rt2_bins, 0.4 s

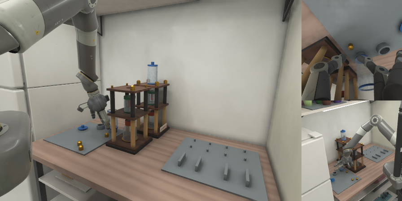R 487 449 88, 31 5 -95, 3 100 7, 32, tips 0 -29 176, 30 125 157, 0 27 178, -30 125 157. Base. Camera 187 -419 417, 56 80 -21, 82 -57 2

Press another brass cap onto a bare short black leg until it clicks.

0 128 128 119 128 128 128 202 128 128 128 128 128 128 128 128 128 128 128 128 128 128 128
